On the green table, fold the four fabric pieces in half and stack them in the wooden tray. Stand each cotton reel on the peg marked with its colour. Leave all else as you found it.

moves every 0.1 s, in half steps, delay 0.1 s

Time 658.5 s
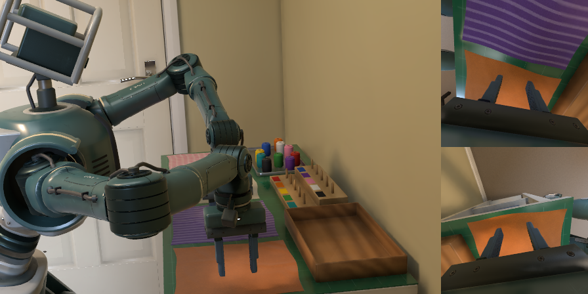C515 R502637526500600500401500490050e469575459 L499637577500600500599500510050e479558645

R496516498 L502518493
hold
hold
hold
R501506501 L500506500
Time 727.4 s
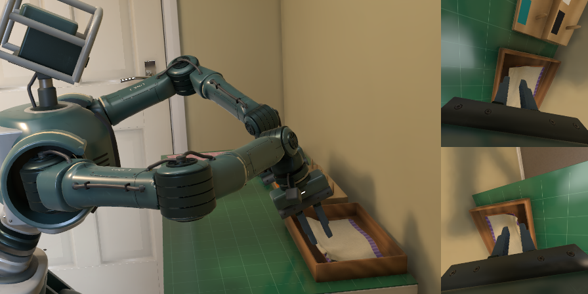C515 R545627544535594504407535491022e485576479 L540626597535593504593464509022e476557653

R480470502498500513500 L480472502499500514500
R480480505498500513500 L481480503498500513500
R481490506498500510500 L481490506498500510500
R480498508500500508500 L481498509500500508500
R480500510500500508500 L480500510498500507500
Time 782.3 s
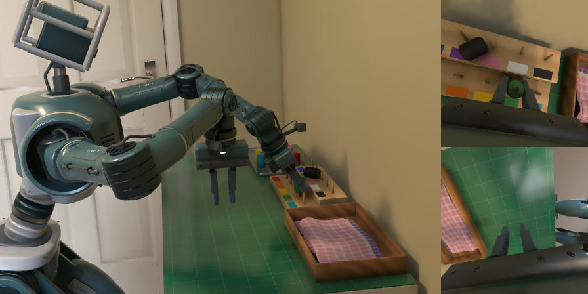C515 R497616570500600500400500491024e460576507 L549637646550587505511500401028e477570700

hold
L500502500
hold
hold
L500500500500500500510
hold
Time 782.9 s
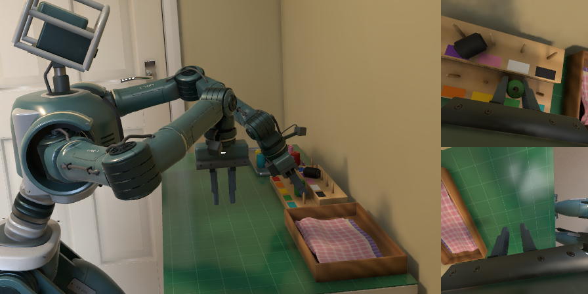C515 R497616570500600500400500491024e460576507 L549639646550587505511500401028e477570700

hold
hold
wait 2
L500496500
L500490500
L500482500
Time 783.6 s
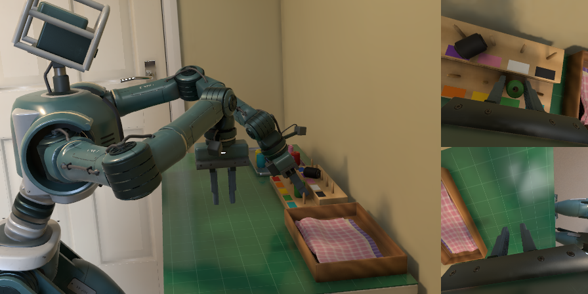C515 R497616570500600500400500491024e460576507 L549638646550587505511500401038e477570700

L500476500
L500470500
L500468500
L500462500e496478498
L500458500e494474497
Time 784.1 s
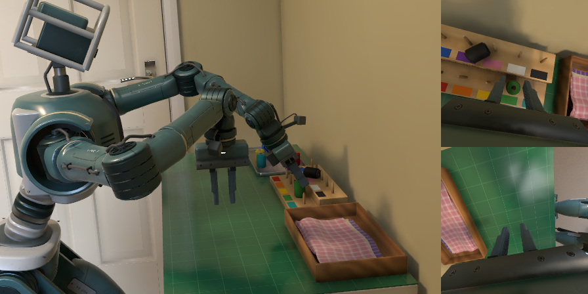C515 R498616570500600500400500491024e460576507 L549629646550587505511500401038e476566700

L500468500
L500486500
hold
hold
L500496506493490498497
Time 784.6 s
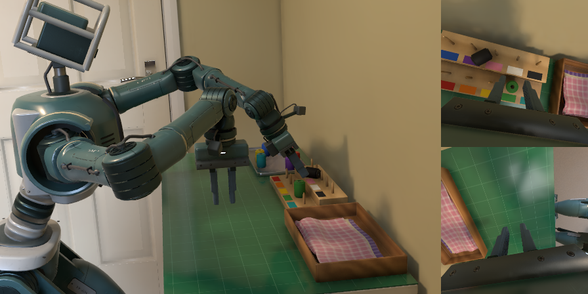C515 R497616570500600500400500491024e460576507 L549625646550587505511500401038e475563700

L500492511485480498500
L500490511482478498500
L501490510483478499500
L501492510483478499500
L500494511483478499500
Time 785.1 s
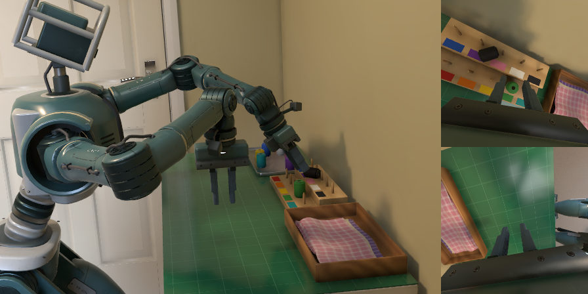C515 R497616570500600500400500491024e460576507 L549622648550587501530484406035e474563705

L500492511482478498500
L501492510482478498500
L502492511482478501500
L502494511482478501500
L501494510482478501500e495498513
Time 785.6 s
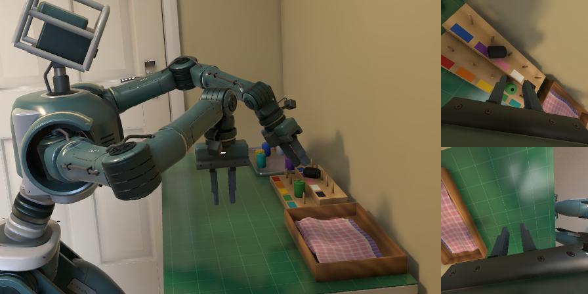C515 R497616570500600500400500491024e460576507 L550620652551586497549468419035e472564710

L501494510482478501500e495498513
L502494511482478501500e495498513
L501496510483478502500
L501496510483478502500
L501496510482478501500
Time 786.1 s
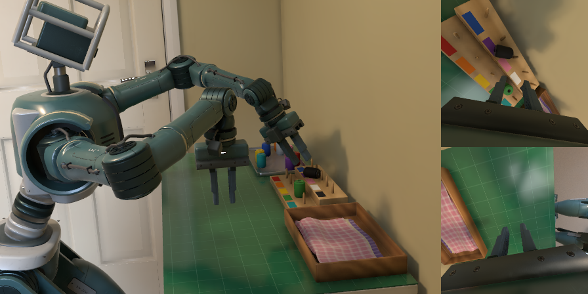C515 R497616570500600500400500491024e460576507 L550619654550586493565457438035e471564713

L504498510482478501500
L504498510481478503500
L501500510481478503500
L501500510481478503500
L504498510481478503500
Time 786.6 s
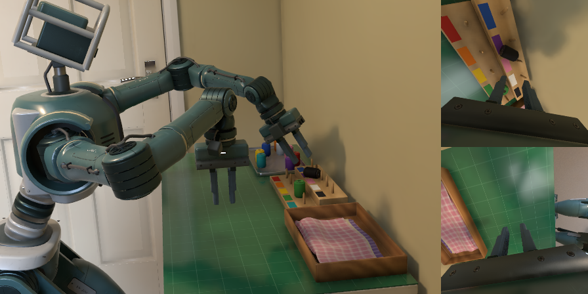C515 R497616570500600500400500491024e460576507 L551619657550586488577450462035e470566717

L504498510481478503500
L504500510480476505500
L505502512480476505500
L505502512479476506500
L505500512479476506500e495504510
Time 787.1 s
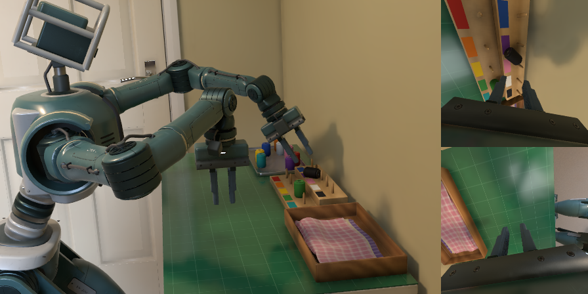C515 R497616570500600500400500491024e460576507 L552618660549585483586449490035e469569720

L508500512479474506500e495502507
L508500512479474506500
L508502512477474508500
L507502513478476509500
L507502510478476509500
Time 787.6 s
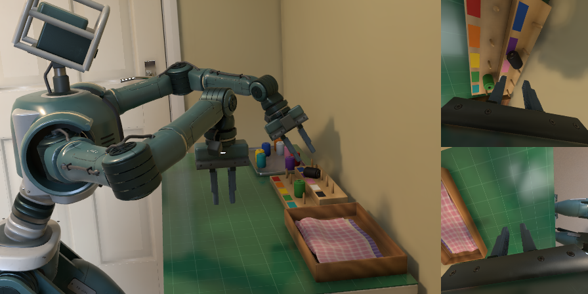C515 R497616570500600500400500491024e460577507 L554619663548585476588457522035e468571722

L507502510478476509500
L508502512481476509500
L507502510481478509500
L505502509483478511500
L507502510483478511500
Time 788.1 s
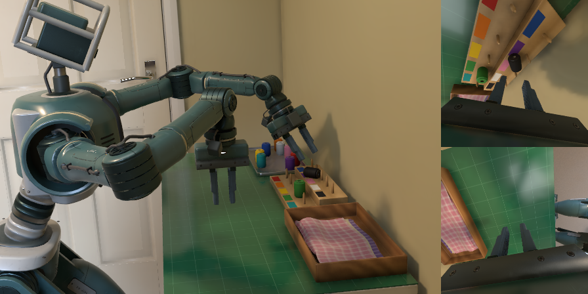C515 R497616570500600500400500491024e460577507 L556619666545584471583472548035e468573723

L505502506484480509500
L505502506484482509500e500500500
L504502504486484508500
L504502504488484508500
L503504503490484507500
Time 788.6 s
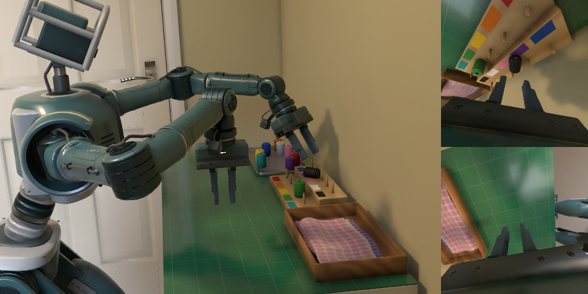C515 R497616570500600500400500491024e460576507 L557620668543584467575487565035e468574723

L501504501490486507500
L500506503493490507500
L500506500494490505500
L500510497494490505500
L500514500496492504500
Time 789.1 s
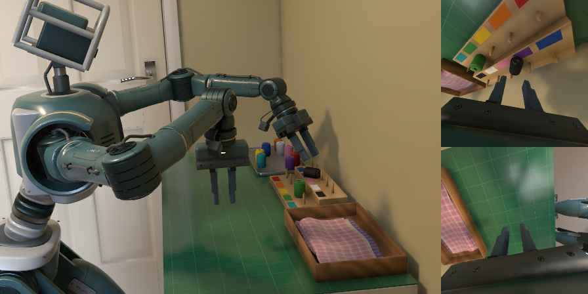C515 R497616570500600500400500491024e460576507 L558622668542584465567497574035e468576723

L499516501497494503500
L499514501497494503500
L500508500
hold
hold
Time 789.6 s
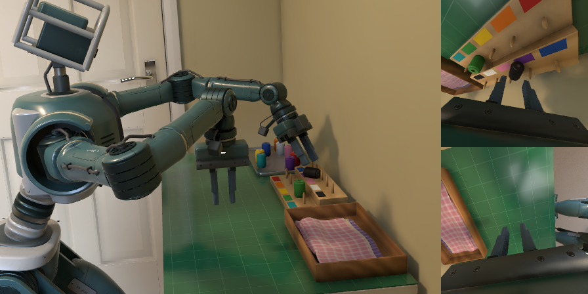C515 R497616570500600500400500491024e460576507 L558624668542584465564500577035e468577723

hold
L501508499
L500518497
L500522497
L500520500
L500520500
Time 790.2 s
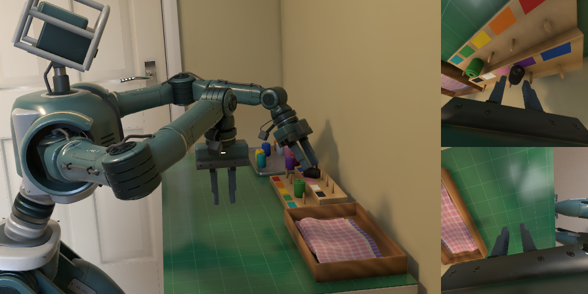C515 R497616570500600500400500491024e460576507 L558629668542584465564500576035e469579723

L501520501
L500518500
L500514500
L499512501
L500510500
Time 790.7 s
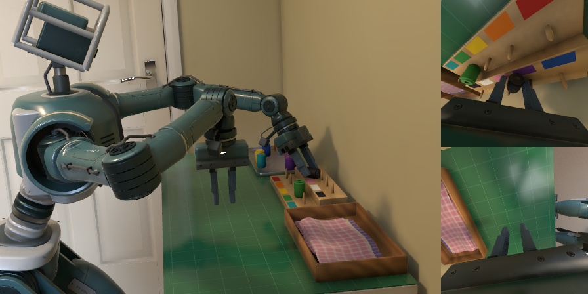C515 R497616570500600500400500491024e460576507 L558633668542584465564500576035e469581723

hold
hold
L500500500
hold
L500500500499500499465
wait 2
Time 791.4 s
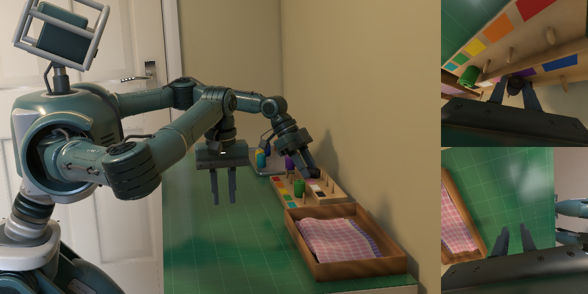C515 R497616570500600500400500491024e460576507 L558634668542584465564500576028e469582723

hold
hold
hold
L500498500
L500494500e503490497
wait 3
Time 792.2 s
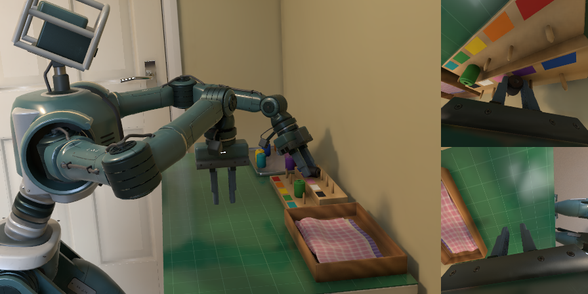C515 R497616570500600500400500491024e460576507 L558633668542584465564500576027e469580723

hold
hold
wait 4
L499482501
L497464500
L497458500501502501500
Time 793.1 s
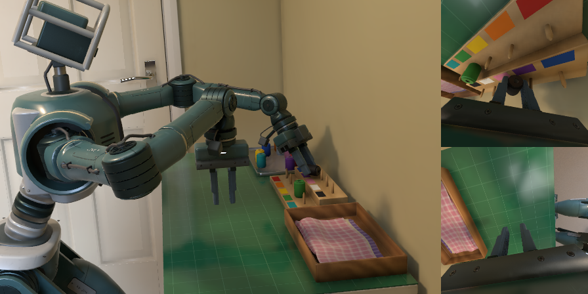C515 R497616570500600500400500491024e460576507 L557629668542584465564500576027e468579724

L497462500
L499464499501504499500
L499468499
L500474500501504499500
L499482501503504497500
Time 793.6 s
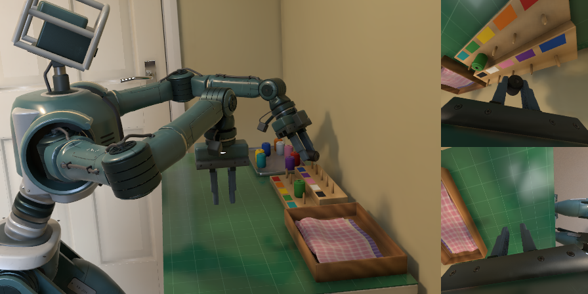C515 R497616570500600500400500491024e460576507 L557620668541584465567498574027e468575724

L499488499503506497500
L500490497504508496500
L500492494505510493500
L500492494506512492500
L500492494509514489500e494488503
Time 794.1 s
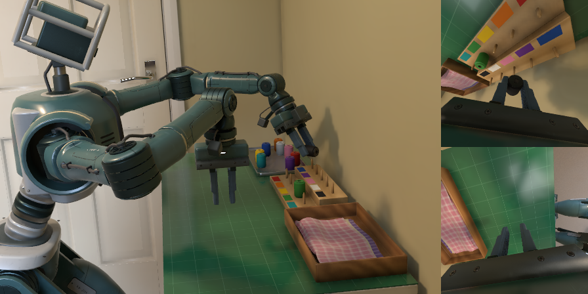C515 R497616570500600500400500491024e460576507 L557617667543583465573491568027e468574724

L499494490510516488500
L499494490512518486500
L502494490513520485500
L500494489515520484500
L501494486515520484500
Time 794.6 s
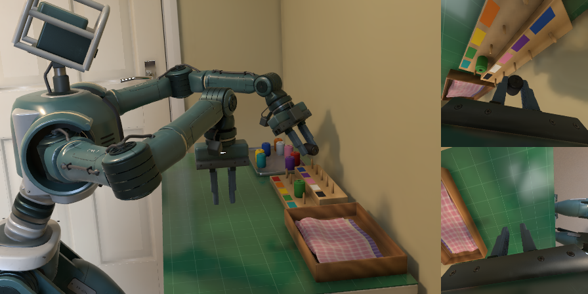C515 R498616570500600500400500491024e460576507 L557616664548581467581473553027e467572724

L502494487516522482500
L502496485521524481500
L502496485521524481500
L502496485521522481500
L502498485523522481500
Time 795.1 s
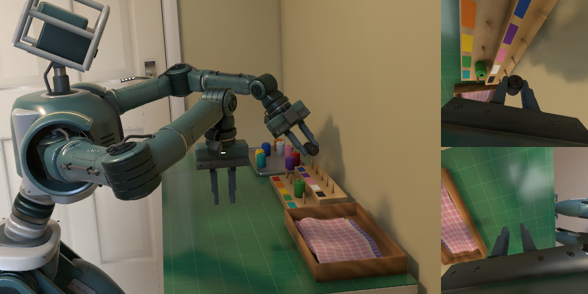C515 R497616570500600500400500491024e460576507 L557614660555578469583453530027e467571724

L501498483523522481500
L502496485523522481500
L502498485525522483500e503484489
L502498485525520485500
L502498485525518485500
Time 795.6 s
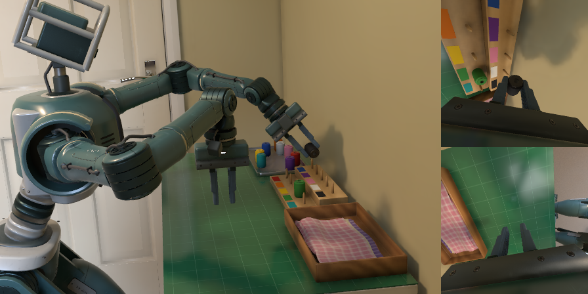C515 R497616570500600500400500491024e460577507 L558614656563573475575434497027e468568721

L503498486525518485500
L503500486523518487500
L502500485522516488500
L502500485523516487500
L505498485526516487500
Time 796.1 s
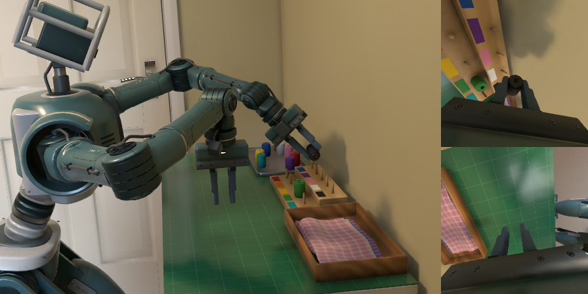C515 R497616570500600500400500491024e460576507 L558614651569569480563428470027e470566717

L506498483526516487500
L508500485527516488500
L508502482527516488500
L509500481529514490500e508482468
L509500481530514489500
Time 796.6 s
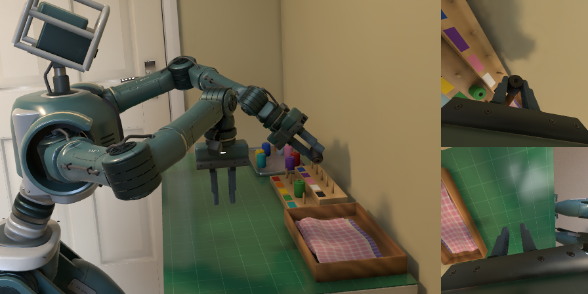C515 R498616570500600500400500491024e460576507 L560614647575565487548434443027e472563710

L511498482530514489500
L511502482530514491500
L511500482531514493500
L509500481531514493500
L509500483530512491500
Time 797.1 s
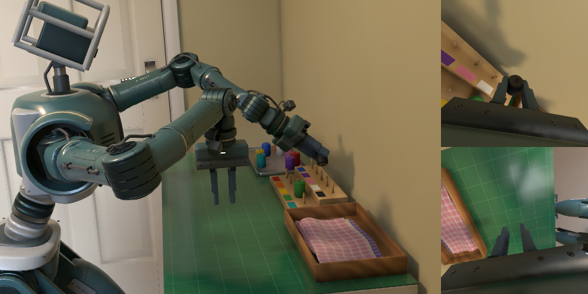C515 R497616570500600500400500491024e460576507 L563614641579561496533451419027e474561701

L509500483529512493500
L512502484528510496500
L511502485527510497500
L509502486526510498500
L509502489524508497500
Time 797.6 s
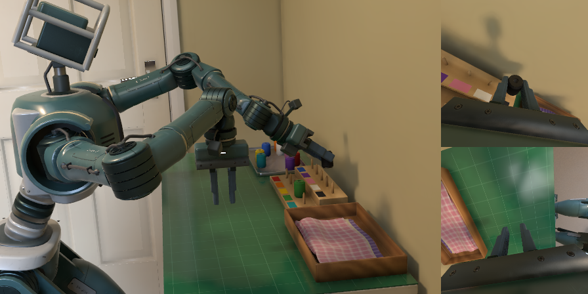C515 R497616570500600500400500491024e460576507 L566614637582557503522473406027e476560691

L508502488521508497500
L507502490520508498500
L506502492517506501500
L505504493514506501500
L503506494513506502500
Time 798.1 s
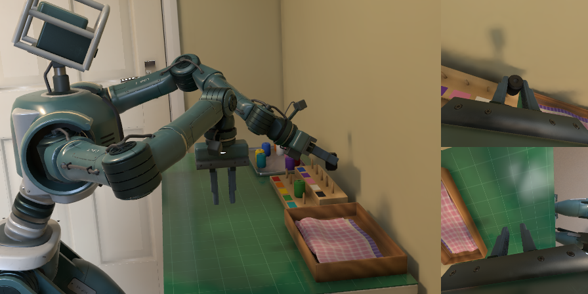C515 R497616570500600500400500491024e460576507 L568615634583555507515490402027e476561685

L504508496510504502500e501500483
L503514497508504500500
L503516497508504500500
L501520499507504502500
L501520499506502500500
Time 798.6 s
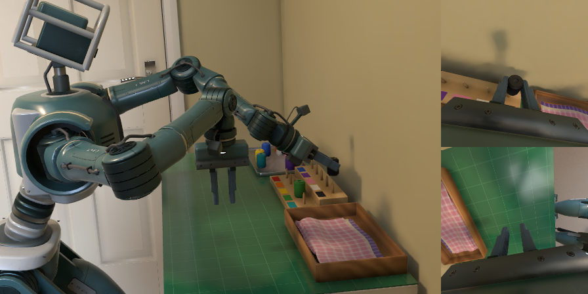C515 R497616570500600500400500491024e460576507 L569619633583555509511499401027e477562682

hold
L499504499500500500500
L500500500
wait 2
L499504499
L499508499
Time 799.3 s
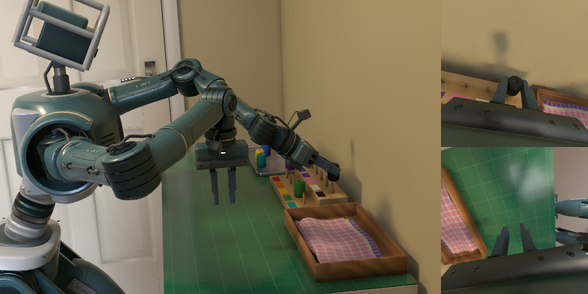C515 R497616570500600500400500491024e460576507 L569620633583555509511500401027e477563681

L500510497
L500508500e503510503
L500510500e504516507
L500512500e505518506
L501512499e504516504
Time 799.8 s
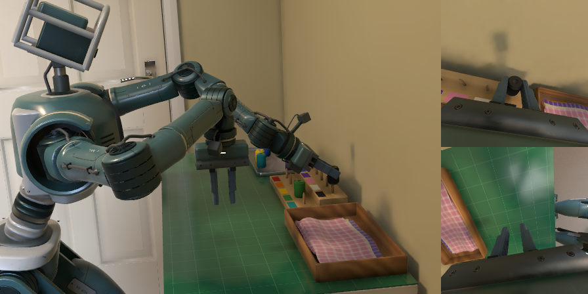C515 R497616570500600500400500491024e460576507 L568623633583555509511500401027e478567682

L501510499e503510500
L501506499
L501504499
hold
hold
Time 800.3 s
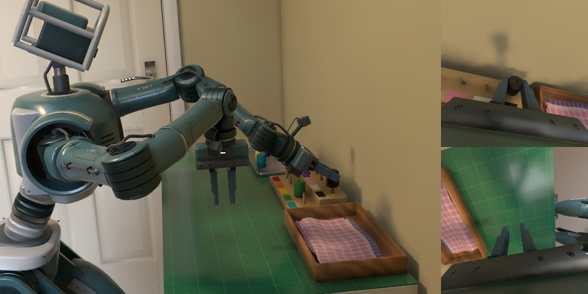C515 R497616570500600500400500491024e460576507 L568625633583555509511500401027e478568682

L501506499
L501514499
L501516499
L501516499
L501516499
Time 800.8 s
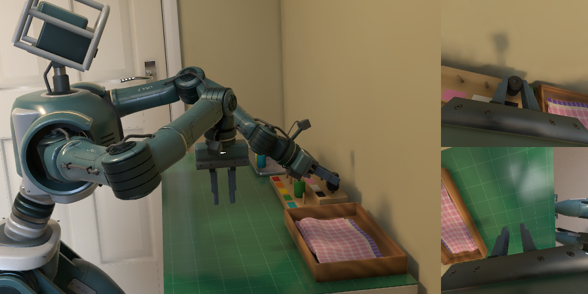C515 R497616570500600500400500491024e460576507 L569627633583555509511500401027e479570682

L501516499
hold
hold
hold
L501504499499500501511
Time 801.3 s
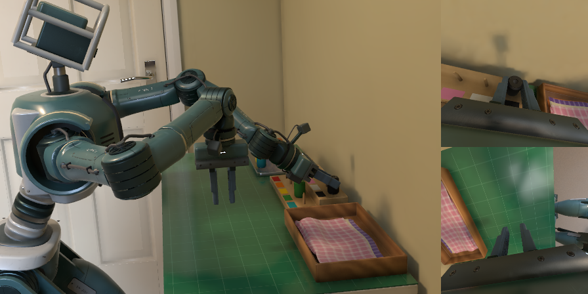C515 R497616570500600500400500491024e460576507 L569629633583554510511500401027e479571682

L501502499
L501498499500500500500
L500494500
L499488501
L497484500
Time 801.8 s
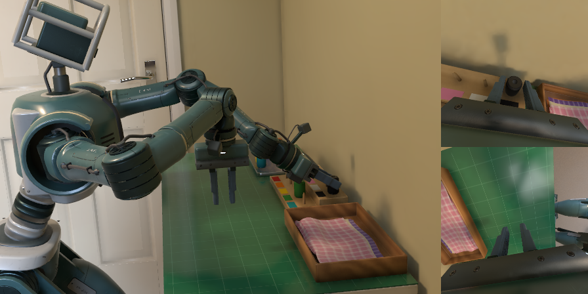C515 R497616570500600500400500491024e460576507 L569629633583555509511500401038e479571682

L496478498500500503500
L494474500
L493472501500500506500
L492476500500500508500
L490476501498500510500
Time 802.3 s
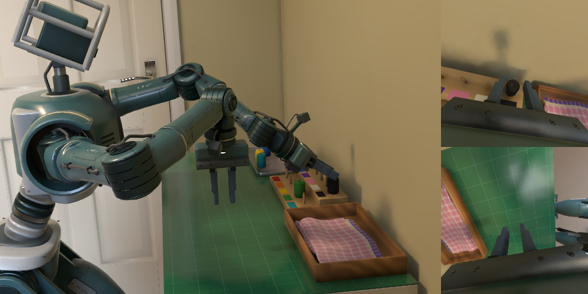C515 R497616570500600500400500491024e460576507 L567622633581558509511500401038e478566684

L487476504498500513500
L484476504498500515500
L484478501498500515500
L491486502498500510500
L499496501
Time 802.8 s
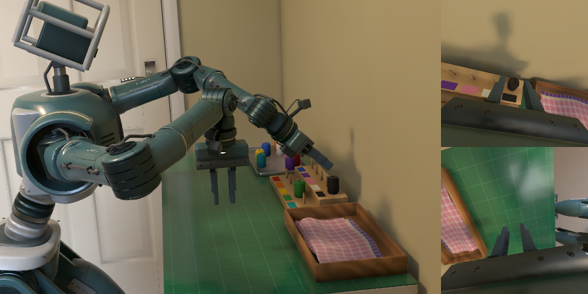C515 R497616570500600500400500491024e460576507 L563616634573568508511500401038e477562686

hold
hold
L486500535498490507500e494484517
L474500570498480513500
L471498581497476514500
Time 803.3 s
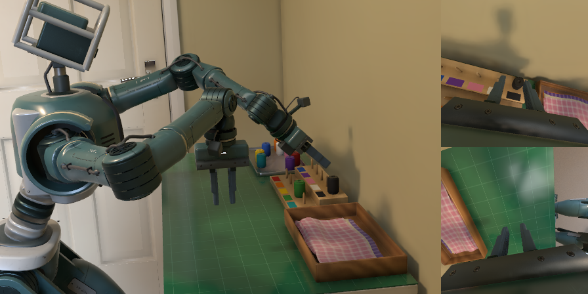C515 R497616570500600500400500491024e460576507 L561616641569571513518500402038e475559690

L470500579497476514500
L471498578498478513500
L470498577497478511500e484486545
L470500577495476513500e483486543
L471500575497476511500e483490543
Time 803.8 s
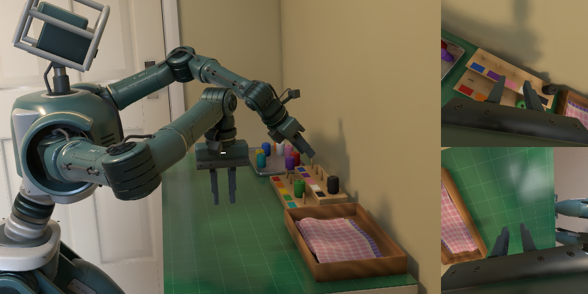C515 R497616570500600500400500491024e460576507 L553615663556579524539500408038e471556704

L471502575495476510500e483494543
L471502575497478508500e480494543
L471500572495478507500
L473498571495476507500
L473500571497478506500
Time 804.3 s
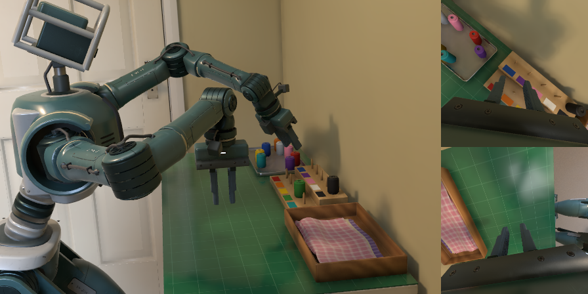C515 R497616570500600500400500491024e460576507 L545615684544584531559499419038e466555716

L473502571497478506500
L473502571497478506500e476496533
L474500570497476503500
L473498568499476501500
L473502571501478501500
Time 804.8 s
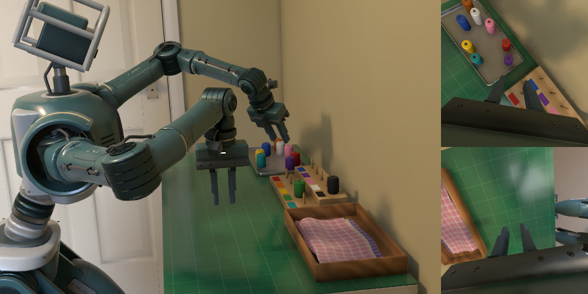C515 R497616570500600500400500491024e460577507 L538615703534587537575499434038e459555726

L473510574500476500500
L471520575500474500500e477506532
L471534575501474501500e480518532
L471542572500474500500e483534535
L476544563500478500500e485536530
